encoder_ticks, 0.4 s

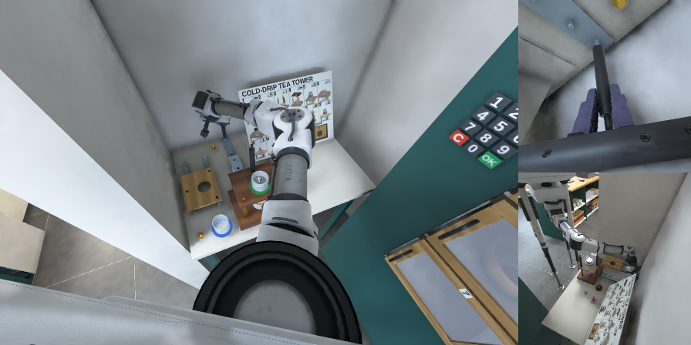R joints 7 88 -105 71 59 -64 -103, 912 287 854, 56 0 -83, 1 100 1, 17. Torso joints 667. Base. Head 9 54. Camera 242 12 1449, 58 10 -81, 16 -99 0
2130,3051,859,2858,2719,1325,872,17,667,0,0,2048,2154,2662

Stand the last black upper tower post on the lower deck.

2214,3117,872,3067,2719,1219,1017,0,667,0,0,2048,2154,2662
